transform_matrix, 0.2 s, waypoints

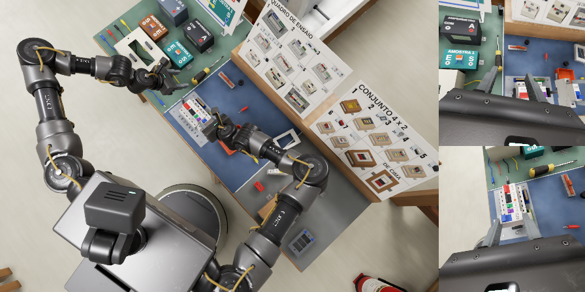R 484 105 1018, 17 64 -75, 97 -26 0, 44. L 564 287 1058, 64 -30 -71, -43 -90 0, 58. Base. Camera 218 -131 2184, 17 12 -98, 55 -83 0
right matrix: 0.193 0.967 0.167 0.484 0.725 -0.255 0.640 0.105 0.661 -0.003 -0.750 1.018; gripper: 0.044
left matrix: 0.640 -0.426 0.639 0.564 -0.300 -0.905 -0.303 0.287 0.707 0.003 -0.707 1.058; gripper: 0.058
base: 0.000 0.000 0.000

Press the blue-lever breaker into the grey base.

right matrix: 0.191 0.966 0.173 0.488 0.722 -0.258 0.642 0.117 0.665 0.003 -0.747 0.996; gripper: 0.032
left matrix: 0.640 -0.427 0.639 0.564 -0.300 -0.904 -0.303 0.286 0.707 0.002 -0.707 1.059
